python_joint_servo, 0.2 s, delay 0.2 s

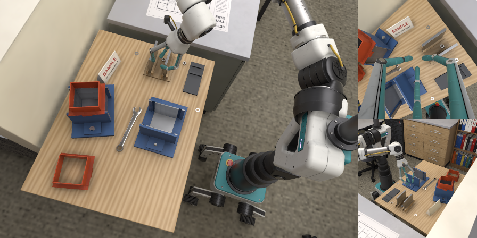R joints 116 56 -101 111 -99 78 28, 591 -205 182, 41 -1 -91, -81 -47 -36, 32, tips 0 -22 199, 19 11 199, -20 11 200. Torso joints 259. Base. Camera 421 319 987, 2 -37 -93, -95 -31 10
arm.servo_j([2.023, 0.982, -1.755, 1.943, -1.727, 1.356, 0.494])
arm.gripper.move(0.032)
arm.move_thumb(0.000, -0.022, 0.199)
arm.move_index(0.019, 0.011, 0.199)
arm.move_middle(-0.020, 0.011, 0.200)
torso.move(0.259)
base.move(0.000, 0.000, 0.000)

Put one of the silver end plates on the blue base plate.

arm.servo_j([2.031, 1.061, -1.773, 1.873, -1.754, 1.360, 0.664])
arm.move_middle(-0.020, 0.010, 0.199)
